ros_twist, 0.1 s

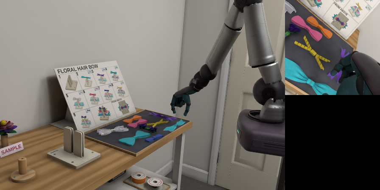R 409 -167 72, 0 1 -100, 96 -29 0, 25, tips 15 19 124, 15 75 125, 6 44 74, -10 40 66, -22 39 60. Base. Camera 246 1155 489, 25 -94 -25, -96 -27 5

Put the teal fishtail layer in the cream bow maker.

twist: {linear: {x: 0.000, y: -0.014, z: -0.074}, angular: {x: 0.00, y: 0.00, z: 0.00}}
gripper: {position: 0.025}
thumb: {thumb_x: 0.000, thumb_y: 0.000, thumb_z: 0.000}
index: {index_x: 0.000, index_y: 0.000, index_z: 0.000}
middle: {middle_x: 0.000, middle_y: 0.000, middle_z: 0.000}
ring: {ring_x: 0.000, ring_y: 0.000, ring_z: 0.000}
little: {little_x: 0.000, little_y: 0.000, little_z: 0.000}
cmd_vel: {linear: {x: 0.000, y: 0.000}, angular: {z: 0.00}}
